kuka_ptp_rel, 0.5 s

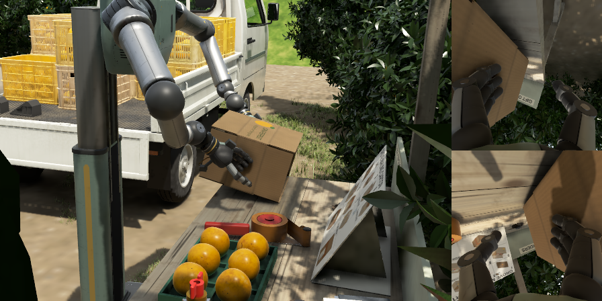R joints 45 48 -119 120 45 -46 -20, 422 -91 125, 70 34 -63, -19 94 29, 87, tips 0 -54 145, 23 50 147, 0 51 147, -23 51 147. L joints 56 74 -118 105 16 0 -6, 469 298 110, 60 -50 -62, 41 86 -29, 89, tips 0 55 145, 23 -51 147, 0 -51 147, -23 -51 147. Torso joints 863. Base. Camera 543 -1744 683, -11 95 -28, 99 12 3

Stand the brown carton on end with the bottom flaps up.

R: PTP_REL {A1 11.73, A2 5.37, A3 13.16, A4 5.43, A5 -58.13, A6 0.08, A7 50.95}
R: GRIP(92.9)
R: SET_index({index_x 0.0, index_y 2.4, index_z -0.5})
R: SET_middle({middle_x 0.0, middle_y 2.4, middle_z -0.5})
R: SET_ring({ring_x 0.0, ring_y 2.7, ring_z -0.6})
L: PTP_REL {A1 12.37, A2 0.76, A3 5.22, A4 2.47, A5 -31.61, A6 1.08, A7 14.24}
L: GRIP(95.3)
L: SET_index({index_x 0.0, index_y -2.4, index_z -1.0})
L: SET_middle({middle_x 0.0, middle_y -2.3, middle_z -0.5})
L: SET_ring({ring_x 0.0, ring_y -3.1, ring_z -0.4})
